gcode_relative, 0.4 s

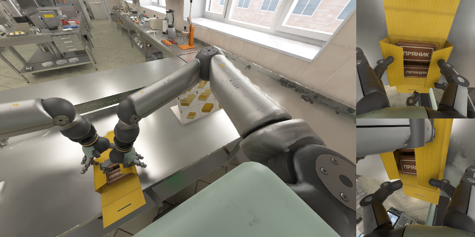R 410 95 76, -1 42 -91, -2 -91 -42, 52, tips 0 -36 132, 23 101 131, 0 34 133, -23 102 129. L 490 131 71, 0 -3 -100, -1 -100 3, 96, tips 0 58 145, 23 -103 129, 0 -55 147, -23 -102 129. Base. Camera 126 -38 604, 59 -32 -74, -48 -88 0

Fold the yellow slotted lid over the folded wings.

T1 G91 G1 X-46.3 Y-15.0 Z-0.7 A-2.0 B0.1 C-11.3 S52.3
T2 G91 G1 X0.2 Y0.2 Z-0.4 A0.9 B0.0 C0.0 S96.3
T2 M100 (middle) 0.0 -1.6 0.9
